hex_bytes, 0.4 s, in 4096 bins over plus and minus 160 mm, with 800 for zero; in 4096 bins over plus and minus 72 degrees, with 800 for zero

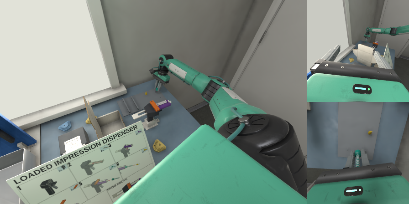R 31 635 727, -23 96 -13, -69 -7 72, 20. L -475 263 172, 50 17 85, 83 17 -53, 110. Base. Head -40 47. Camera 697, 0 73 68, 100 0 0

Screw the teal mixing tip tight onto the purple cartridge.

88F65777C7899C6801D65800800800800800800000800800800800800
